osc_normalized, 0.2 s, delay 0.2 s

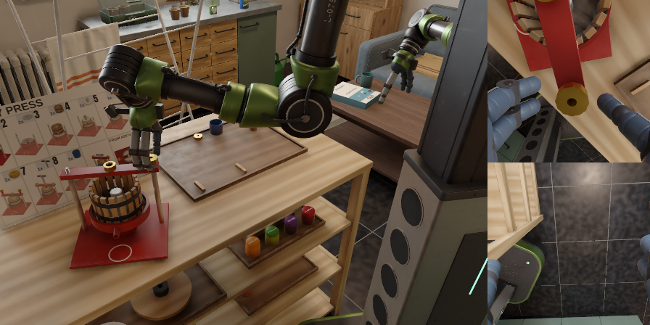R 595 -223 144, 5 2 -100, 52 -85 1, 126, tips 0 -75 146, 12 74 147, -12 74 147. L 211 573 214, -8 2 -100, 95 -30 -8, 53, tips 0 36 146, 12 -34 147, -12 -34 147. Base. Camera -570 470 718, 82 -12 -56, -15 -99 0

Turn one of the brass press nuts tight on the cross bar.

[0.000, 0.000, 0.000, 0.000, 0.000, 0.000, -1.00, 0.000, 0.000, 0.000, 0.000, 0.000, 0.000, 0.000, 0.000, 0.000, -0.050, -0.023, 0.010, -0.005, 0.004, 0.126, -0.11, 0.000, 0.000, 0.000, 0.000, 0.000, 0.000, 0.000, 0.000, 0.000, 0.000, 0.000, 0.000]
